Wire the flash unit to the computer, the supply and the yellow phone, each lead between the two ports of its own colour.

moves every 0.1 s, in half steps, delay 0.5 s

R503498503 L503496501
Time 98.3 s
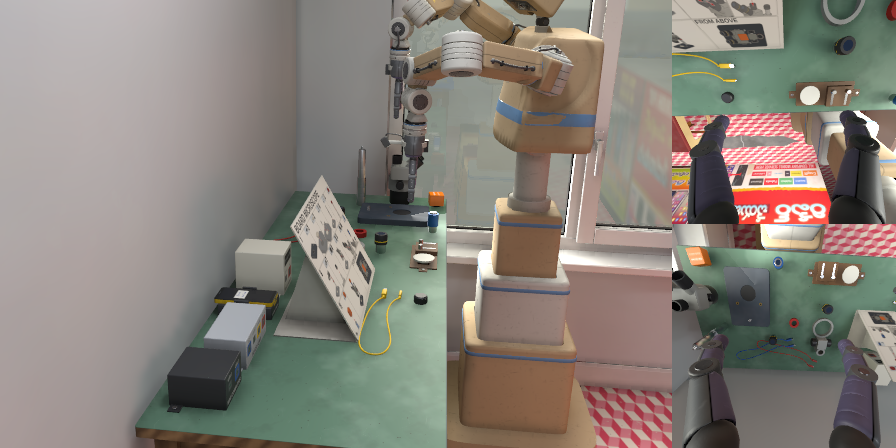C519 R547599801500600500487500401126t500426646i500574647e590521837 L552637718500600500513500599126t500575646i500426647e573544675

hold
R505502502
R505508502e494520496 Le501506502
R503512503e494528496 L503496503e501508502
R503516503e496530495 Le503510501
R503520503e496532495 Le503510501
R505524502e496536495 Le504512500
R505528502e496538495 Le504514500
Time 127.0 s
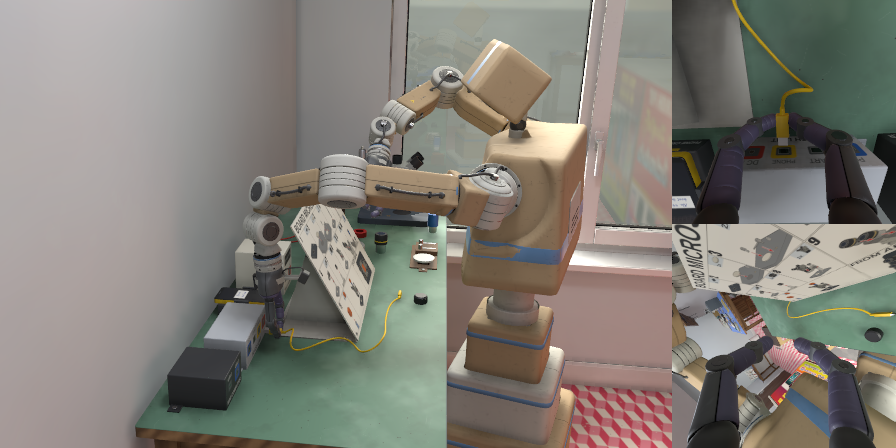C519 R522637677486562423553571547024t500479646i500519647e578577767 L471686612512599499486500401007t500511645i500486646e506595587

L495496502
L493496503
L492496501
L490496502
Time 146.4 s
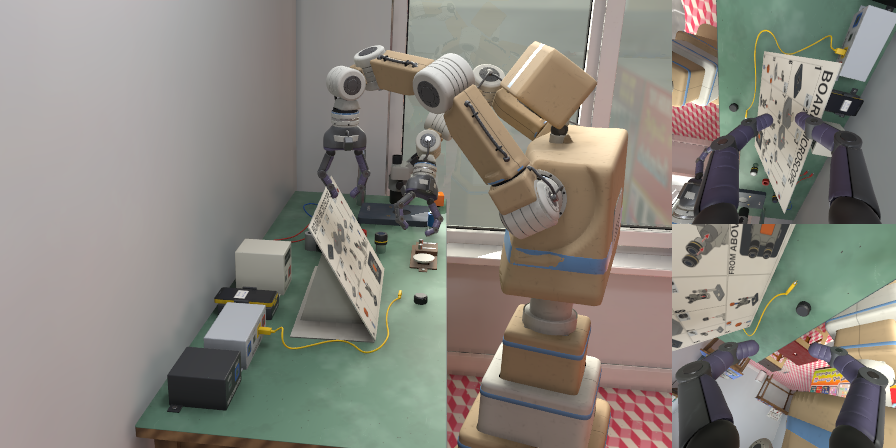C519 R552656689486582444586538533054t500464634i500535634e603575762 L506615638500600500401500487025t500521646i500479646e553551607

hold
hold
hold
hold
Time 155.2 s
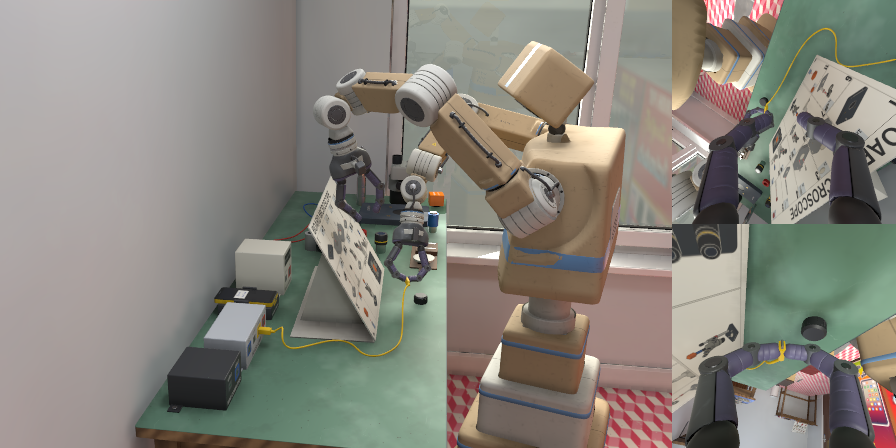C519 R547683672491586450595522520001t500489629i500507630e585592742 L519627639536593509415537463029t500524646i500477646e545556600

R495432448481474526500 L530520498511488484500
R496444456485478520500 L529516501508490488500
R495456465489484514500e497498488 L526514504507492490500
R496468476491490508500e497498488 L522514506
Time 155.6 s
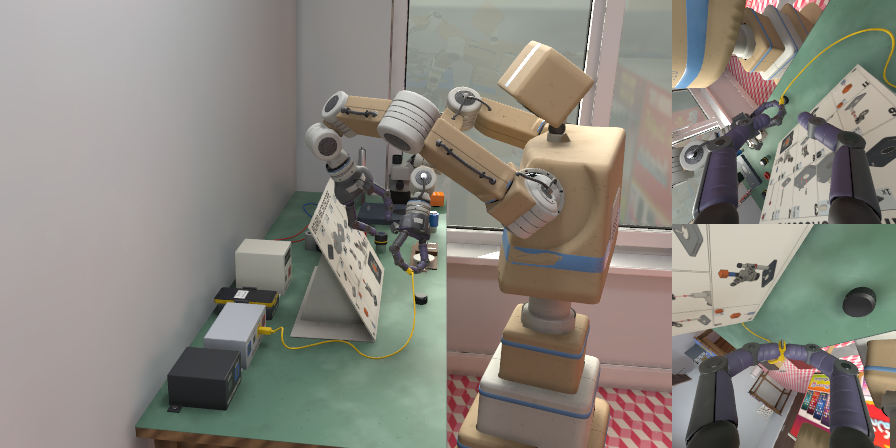C519 R545672660483578440579547539001t500489629i500507630e586587742 L526632638553582523431557455032t500525646i500476646e536566586

R498480486493494505500 L518512505
R502490495 L514508507
R504494498 L511506506502500499500
hold
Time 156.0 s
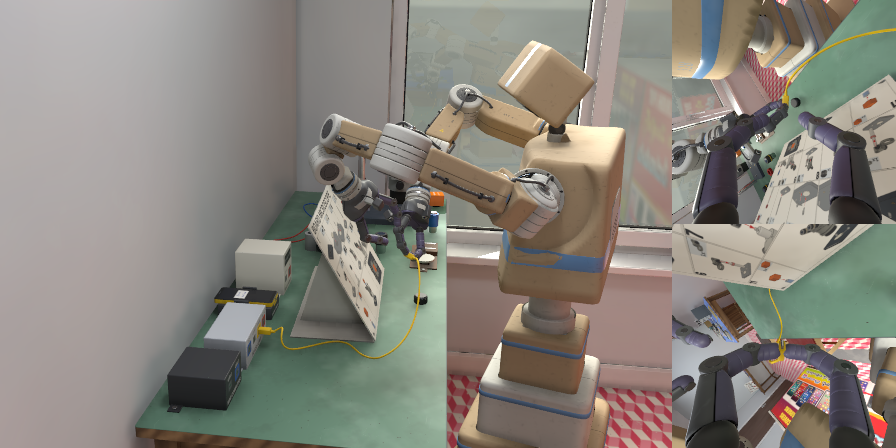C519 R544657648482566427558567547001t500489629i500507630e587585742 L532638638560572535445569453033t500525646i500475646e532577573

hold
hold
hold
hold
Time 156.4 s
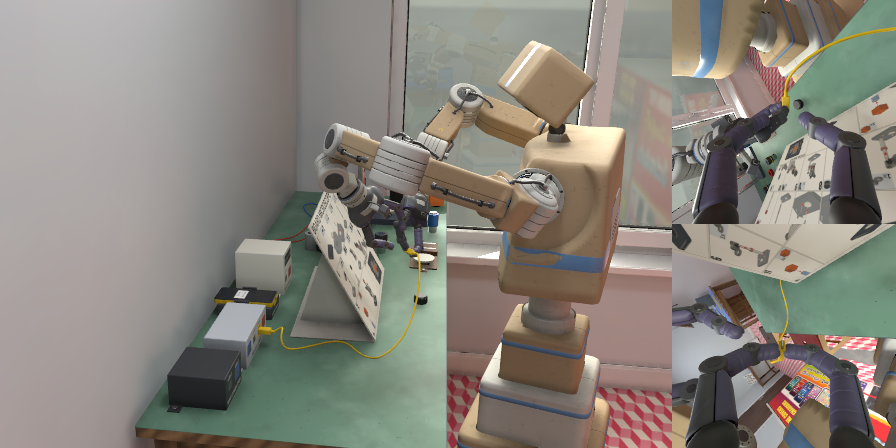C519 R543653645483563424554571546001t500489629i500507630e586585740 L535640639561571536446570454033t500525646i500475646e531582569

L505496502
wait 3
L506500504499502503500
L510506507500504504500
L514512511502508505500
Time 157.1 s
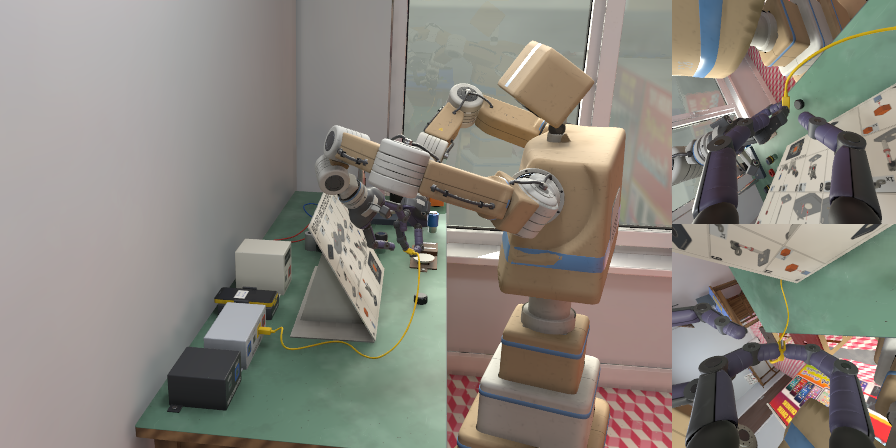C519 R543653645483563424554571546001t500489629i500507630e586585740 L536641639561570537446571454033t500525646i500475646e531583568

L517518514502510505500t500499500i500501500
L522522516502510505500
L525526517502508505500
R503498501501500502500 L524524516502506504500t500495498i500507498
L520518511t500499500i500500501
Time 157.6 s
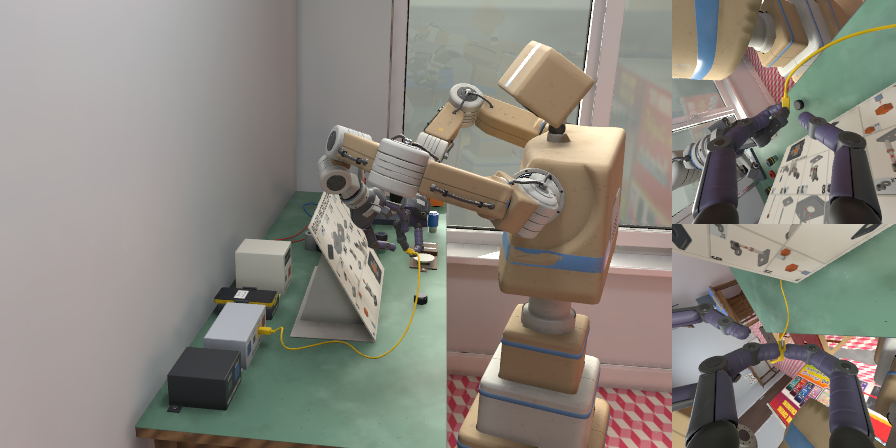C519 R543653645483563424554571546001t500489629i500507630e586585740 L536642640561571536444570455033t500525646i500475646e531583569

L516510506501500502500t500495499i500506499
L511506504t500501501i500498501
Li500499500
hold
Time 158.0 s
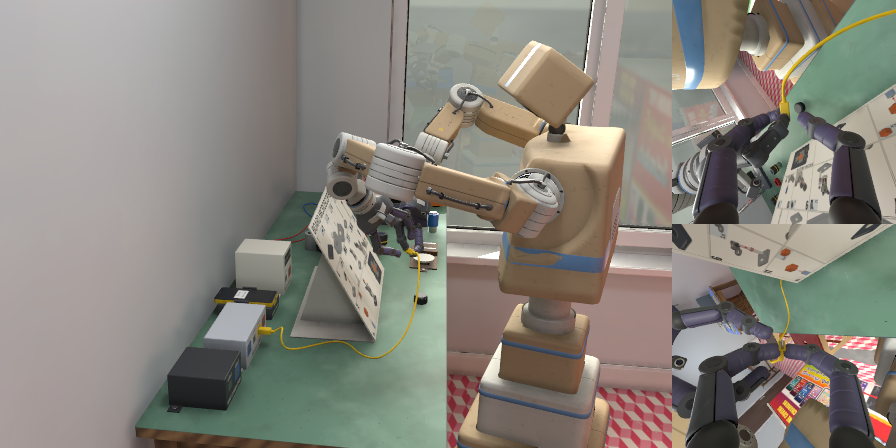C519 R543653645483563424554571546001t500489629i500507630e586585740 L540647643560573533439568460031t500524646i500476646e529585571

hold
Lt500495500i500504500
hold
Lt500495500
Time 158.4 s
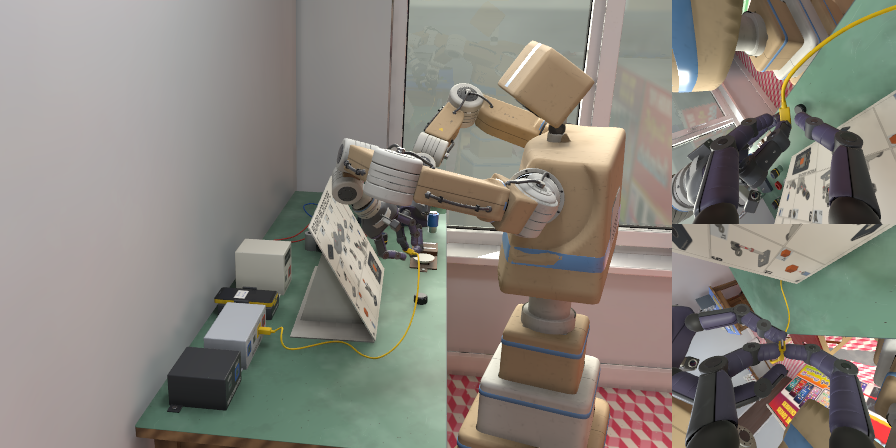C519 R543653645483563424553571546001t500489629i500507630e586584740 L543650644560573533438568461025t500521646i500479646e528587571

Lt500495500i500504500
Lt500495500i500504500
Lt500495500i500504500
Lt500500499i500504500
Lt500501499i500504500
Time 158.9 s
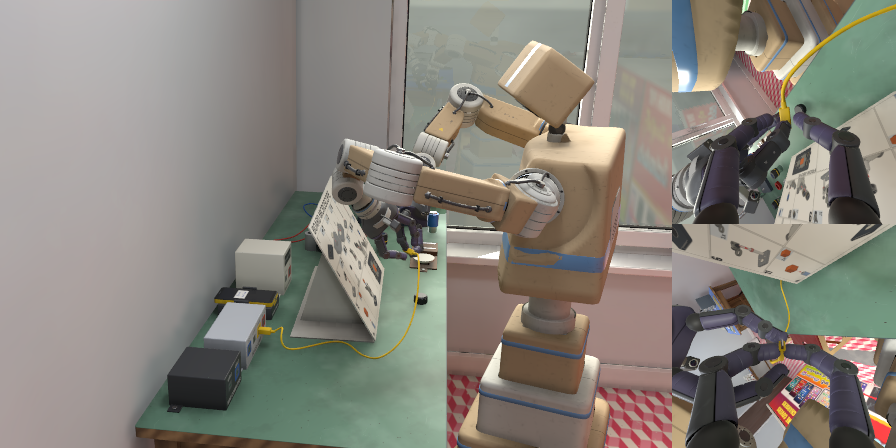C519 R543653645483563424553571546001t500489629i500507630e586584740 L543650644560573533438568461022t500519646i500480646e528587571

Li500504500
Li500505500
Li500505500
Li500501500
Lt500487494i500519490
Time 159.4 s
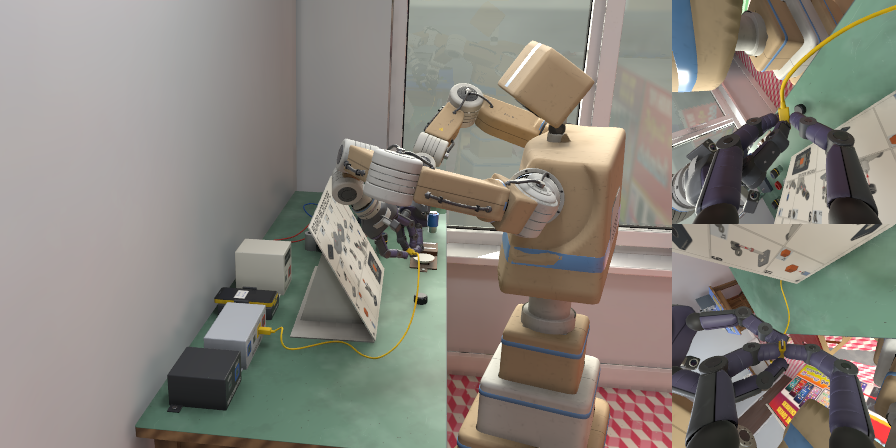C519 R543653645483563424553571546001t500489629i500507630e586584740 L543650644560573533438568461012t500515646i500486646e528587571

Lt500473486i500536475
Lt500465478i500546462
Lt500467479
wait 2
Rt500511493i500483489 Lt500469480
Rt500501500i500499500
Rt500498500i500502500
Rt500496500i500504500
Rt500491500i500511500
Rt500491500i500512500
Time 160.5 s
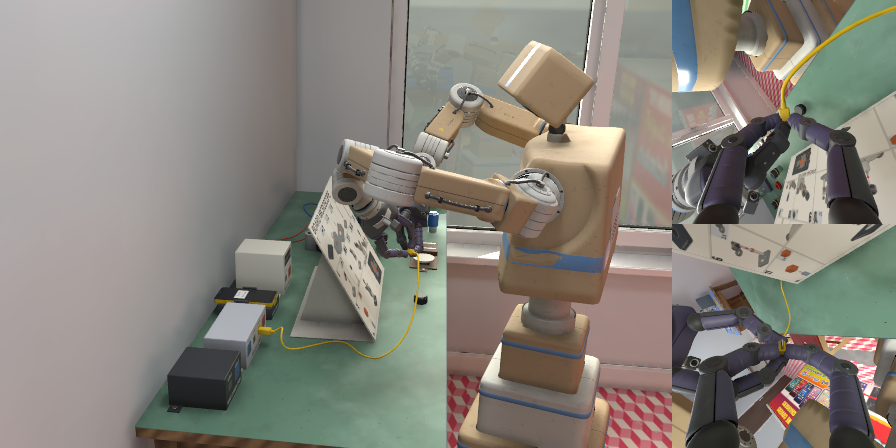C519 R543653645483563424553571546001t500489629i500507630e586584740 L543650644560573533438568461005t500512644i500491645e528588571

R504496498t500493500i500509499 Lt500472482i500538468
Ri500504500
R502498499i500499500
R501498502t500498502 Lt500476485i500538467
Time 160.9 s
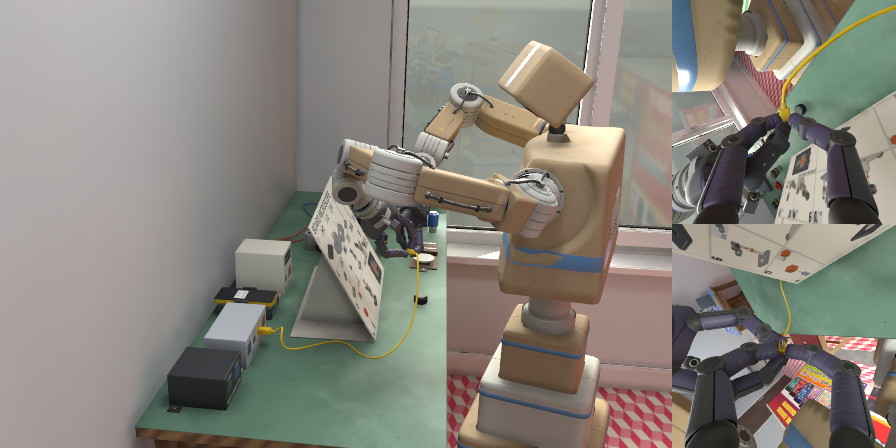C519 R543653645483563424553571546008t500485630i500510631e586584740 L543650644560573533438568461000t500510643i500494644e528588571

R499496507t500499502
R497494512t500500502 Lt500500501i500511496
R496490521 Lt500488494i500527483
R498482529t500503500 Lt500483490i500533477
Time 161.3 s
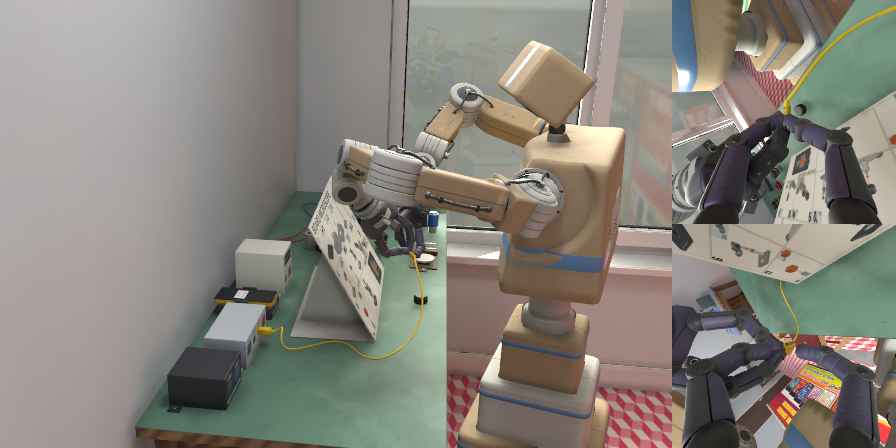C519 R543653645483563424553571546025t500478629i500520630e586584740 L543650644560573533438568461000t500506641i500497644e528588570

R501476537t500504499 Lt500503503i500499502
R502476534 Lt500503504
R504486520 Li500499502
R502494505t500501500 Lt500498501
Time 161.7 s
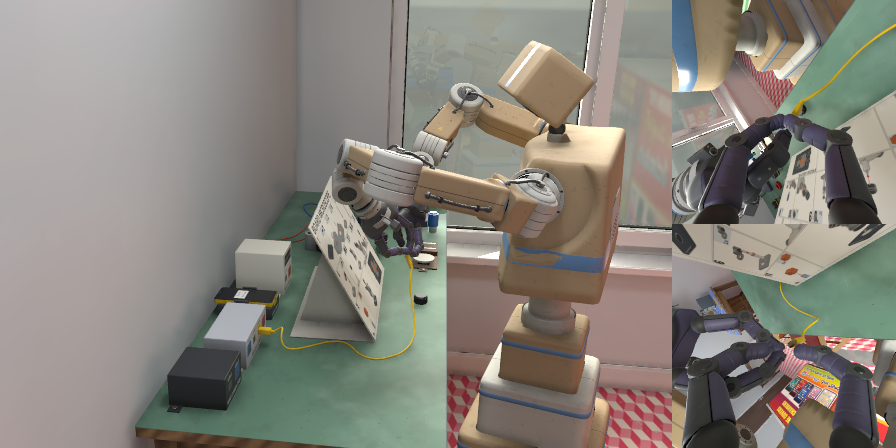C519 R542653647483563424553571546024t500477631i500518630e587584741 L543650644560573533438568461000t500507642i500496644e528587571

Lt500495500
Lt500495500
Lt500490495i500516492
hold
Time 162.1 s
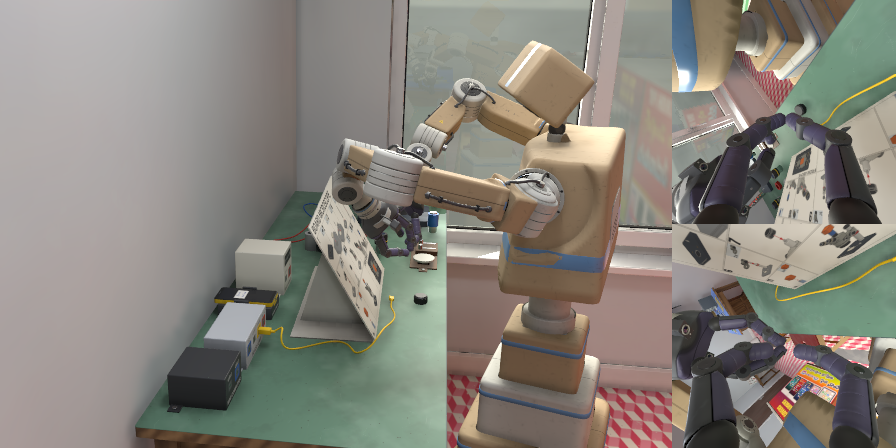C519 R541649653482563424553571546020t500481630i500518630e589582746 L543650644560573533438568461000t500510645i500495646e528587571

Lt500497498i500507497
Rt500499500i500501500 Lt500498499i500505498
R507502506 Lt500498499
R511508510t500497500i500503500
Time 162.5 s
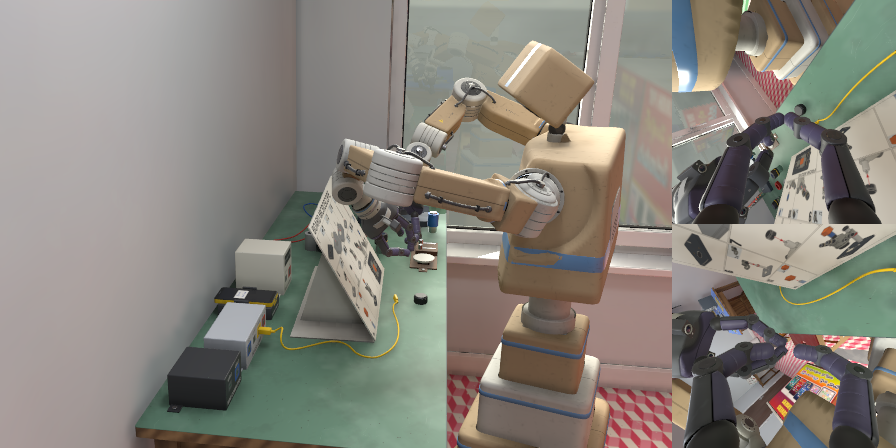C519 R541649654483563424553571546019t500482630i500518630e590582746 L543650644560573533438568461000t500507647i500494647e528587570

R517510519500502500500t500496500i500504500
R521510528500504500500t500498500i500503500
R522508536500506500500t500492500i500509500 Li500504498
R522506541500508500500t500499500i500502500
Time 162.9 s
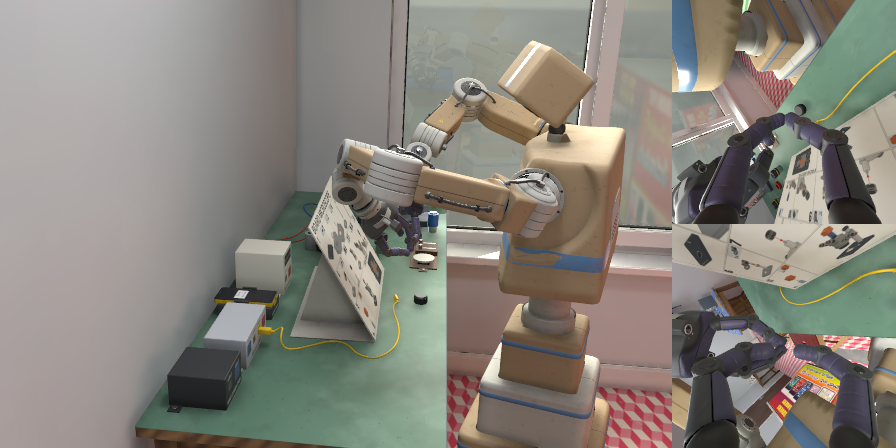C519 R541649654483563424553571546020t500481630i500518630e590582746 L543650644560573533438568461000t500508646i500495647e528587571

R522502541500508500500t500489502i500512504 Lt500498499
R519498538500508500500t500495502i500501500
R513494529500506500500t500492502i500512507
R506488519500506500500t500493507i500510507
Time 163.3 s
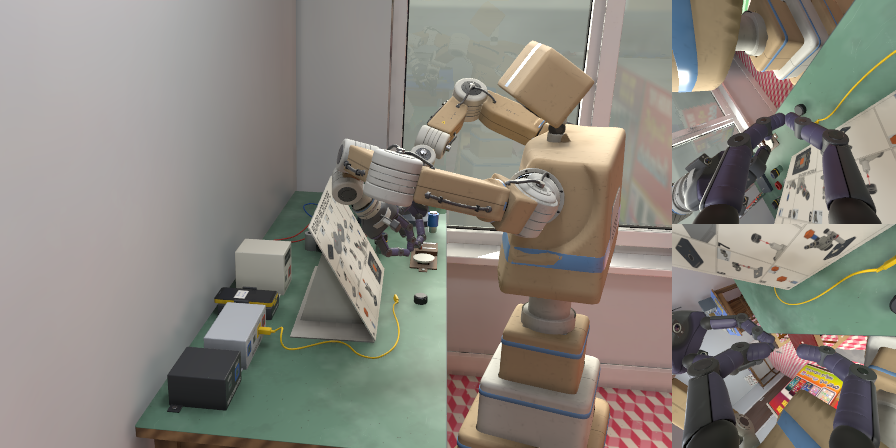C519 R545651658481563425554571545027t500478630i500521630e591582750 L543650644560573533438568461000t500508646i500495647e528587571

R503488512t500493507
hold
hold
hold
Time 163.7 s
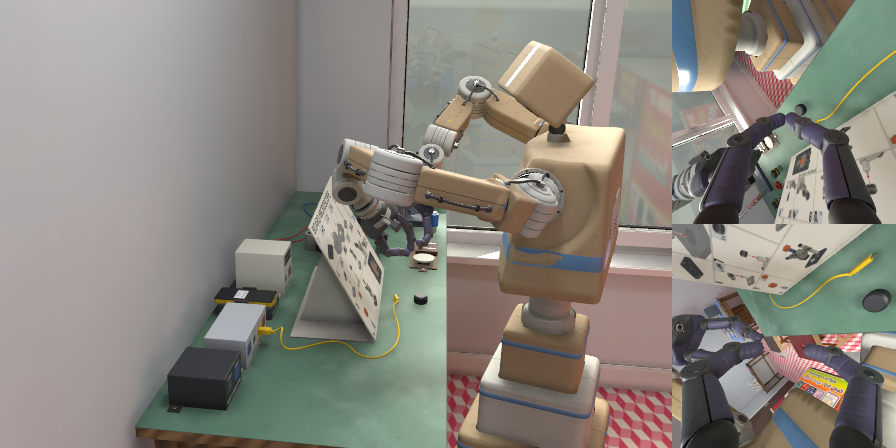C519 R548652666476563426557571542043t500469632i500529632e596582758 L543650644560573533438568461000t500509646i500495647e528588570

hold
B502504507
Rt500499500 B506514523
B510524539
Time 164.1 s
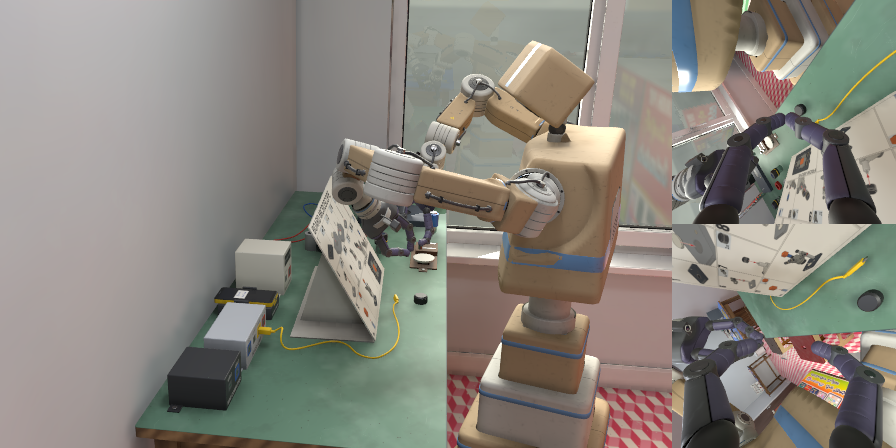C519 R548650668475563426558571540060t500462639i500539639e598581760 L543650644560573533438568461000t500509646i500495647e528588570

B512528547
B512525543
B508516527
hold
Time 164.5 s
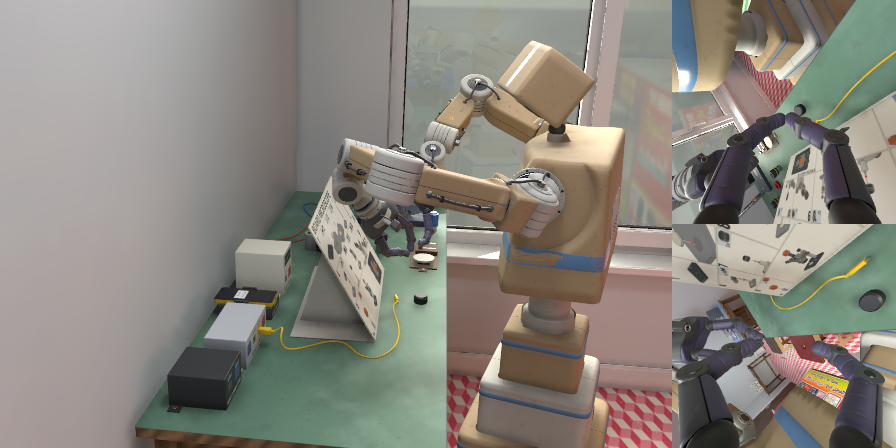C519 R548650668475562426557571541061t500462639i500539640e597581760 L543650644560573533438568461000t500509646i500495647e529587569

R508496509
hold
hold
hold
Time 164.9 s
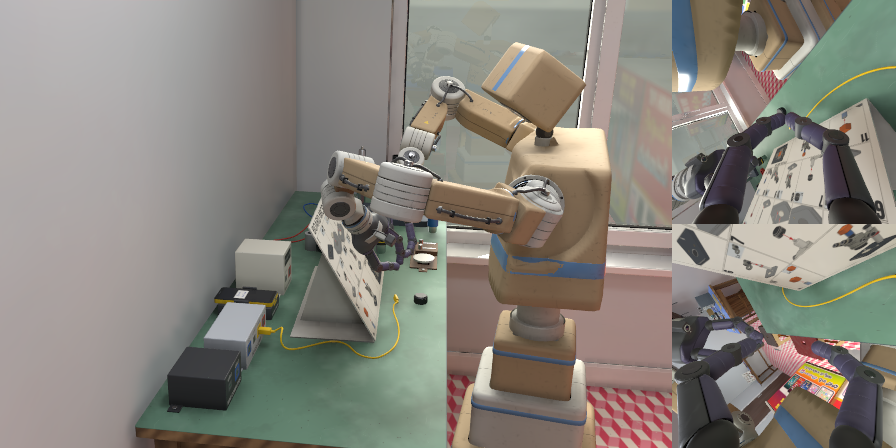C519 R537651647486563424552570548062t500461639i500539640e576581747 L535650623555573541444568453000t500509646i500495647e531587550

Li500503498
hold
hold
R503498507500504500500
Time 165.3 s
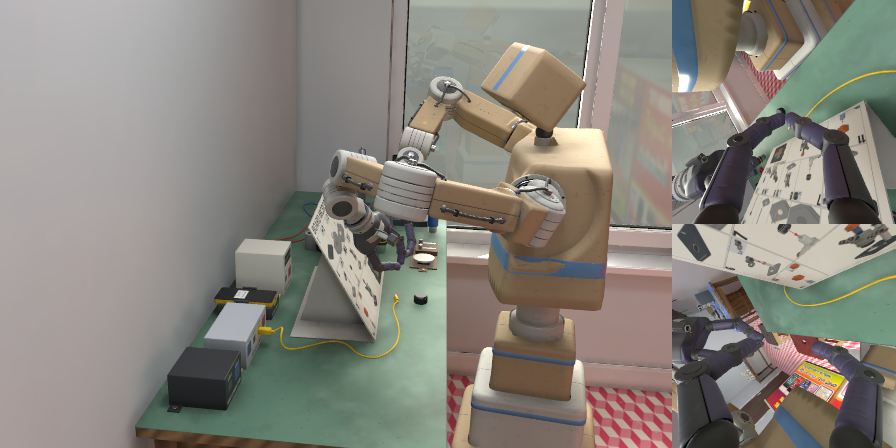C519 R538650648486562423551571548062t500461639i500539640e573581745 L536650623554573541444568453000t500509646i500495647e532587547

R504500514502510499500
R505502526506520499500
R505504537508530499500
R505506550510540498500
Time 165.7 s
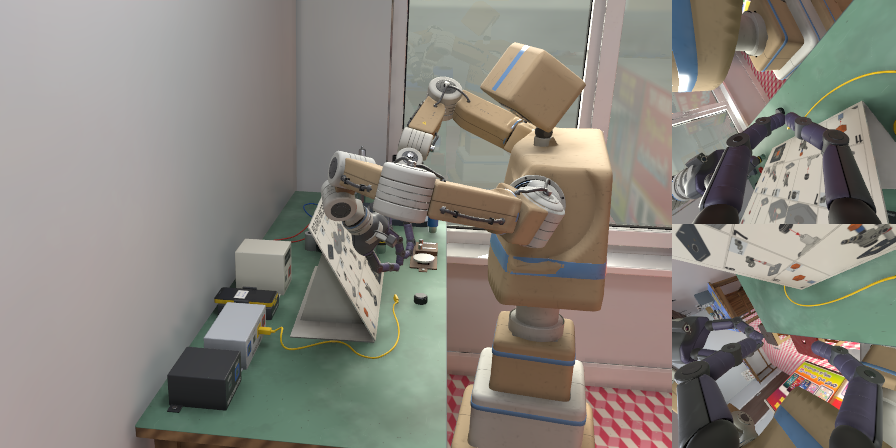C519 R537651647486563423551571548062t500461639i500539640e573581745 L535650623555573541444568453000t500508646i500495646e532587547

R505508561512548497500
R506510569515556494500e524454494
R507514576516562491500e519446474
R506514578516564491500e515442454
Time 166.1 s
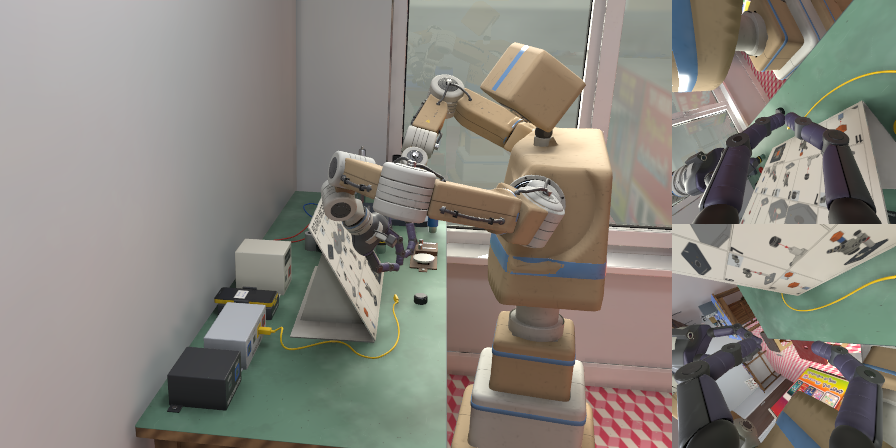C519 R537651650481564426555570546062t500461639i500539640e575580746 L535650623555573541444568453000t500508646i500495646e532587547

R505512576516564491500
R505510572516564486500
R505506566513566485500
R507502556513566485500
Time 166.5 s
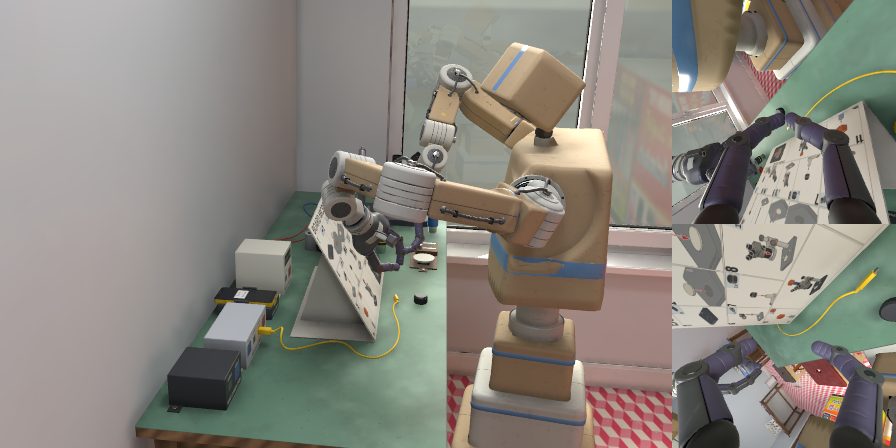C519 R537653662460570441570565530062t500461639i500539640e580573748 L535650623555573541444568453000t500508646i500495646e532588547

R508500549512566484500e512464403
R511496539512566482500
R512492532509566481500
R514490527507566482500
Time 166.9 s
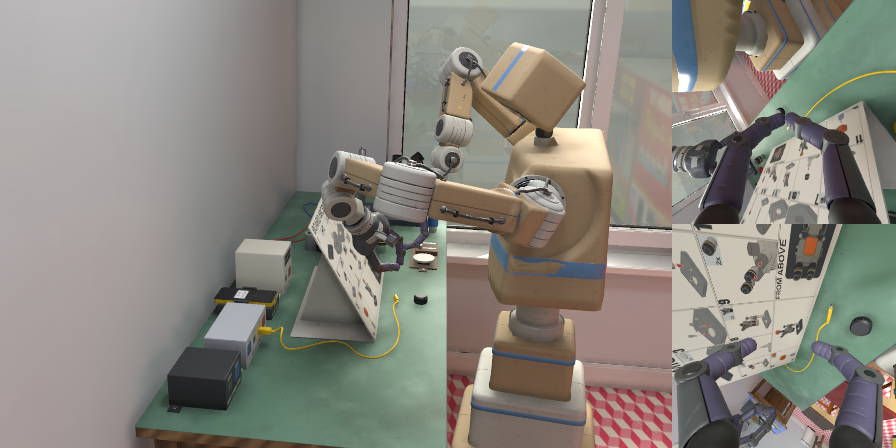C519 R538657681445580476583556496062t500461639i500539640e583561737 L535650623555573541444568453000t500508646i500495646e532587547

R513490525505566481500
R512490523502564479500
R515490524500564480500e488510483
R513488525497564479500e487512490
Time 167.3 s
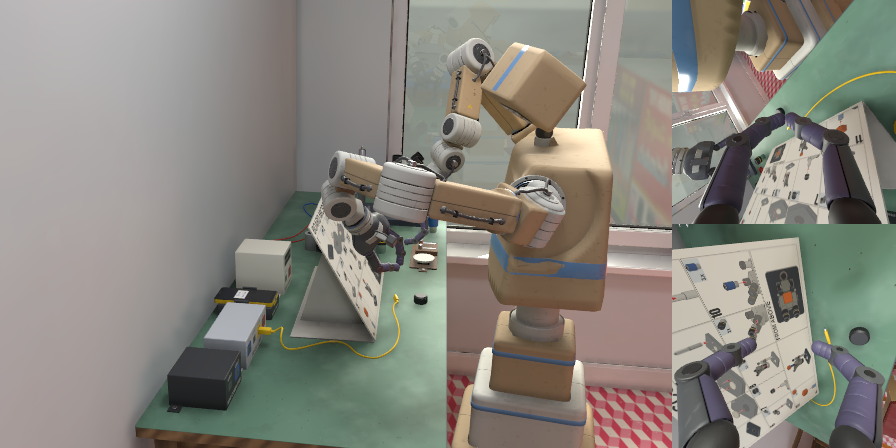C519 R539657691451587507579548461062t500461639i500539640e585553719 L535650622555573541444568453000t500508646i500495646e532587548

R513488525496562480500
R513490525494562481500
R513492525492562482500
R510496518490562482500
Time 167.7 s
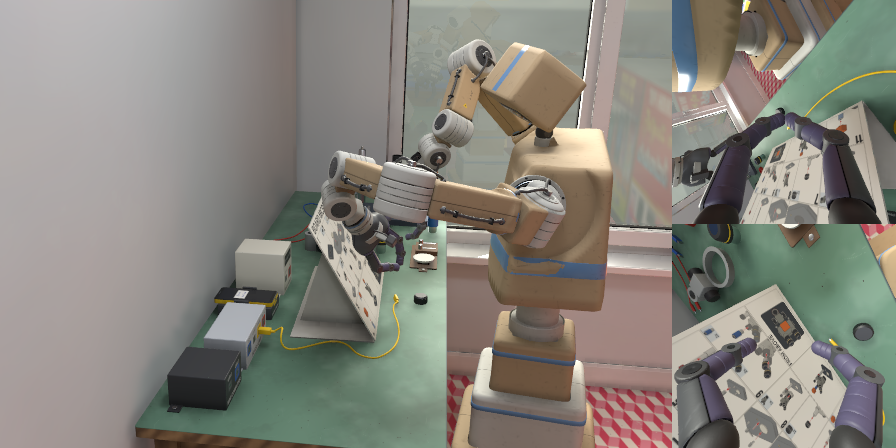C519 R542655697472592528558539429062t500461639i500539640e585553712 L535650623555573541444568453000t500508646i500495646e532587548

R510502507488560483500
R508512494486562484500
R507522482485564487500
R504532465482562488500
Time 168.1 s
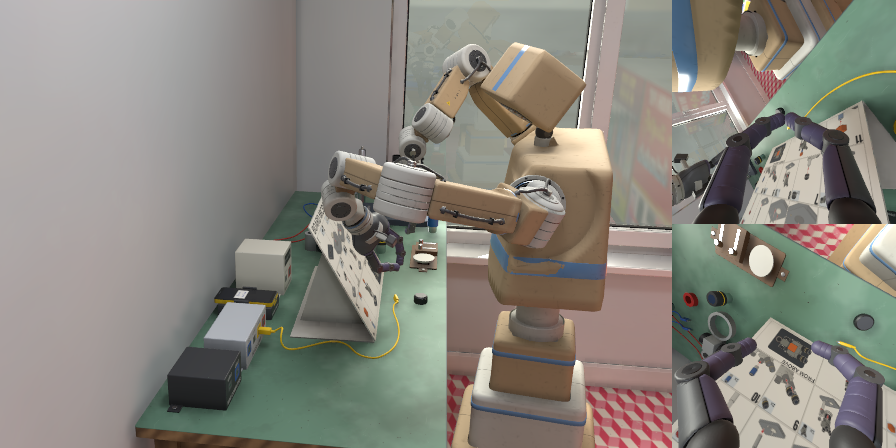C519 R545653702500595531524530408062t500461639i500539640e582556712 L535650623555573541444568453000t500508646i500495646e532587548

R501538454481562491500
R502544445480562494500e473560547
R502550440478562494500
R503552442479556496500
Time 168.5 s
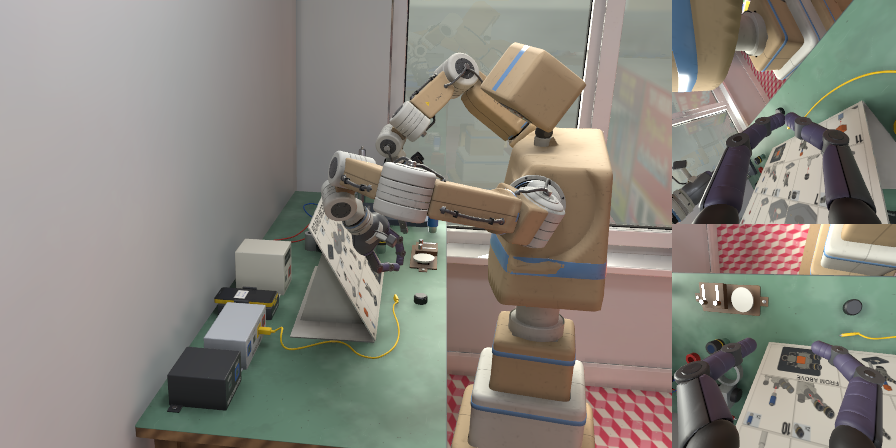C519 R547655702523596517484521403062t500461639i500539640e576562717 L535650623554573541444568453000t500508646i500495646e532587547

R502554449480552500500 Lt500498499
R503552457483542501500
R502550464486534502500
R502544475490524502500
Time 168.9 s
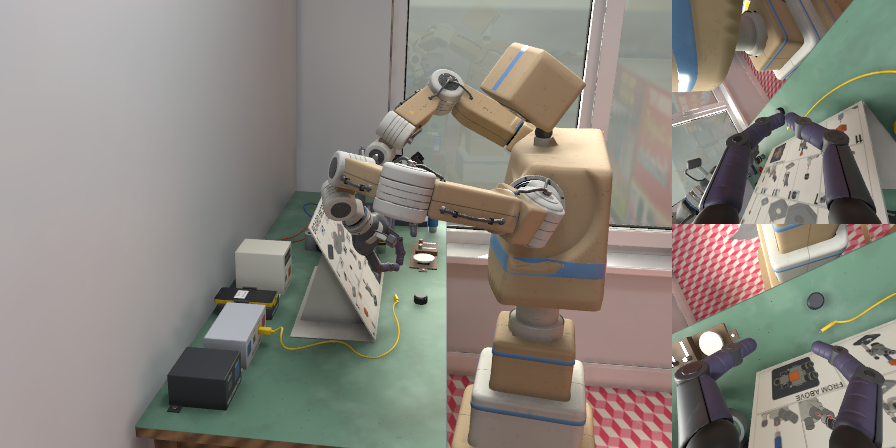C519 R547663692531595494448512416062t500461639i500539640e570574726 L535650623555573541444568453000t500508646i500495646e532587547

R504536485495516502500
R503524492
R502516499
hold
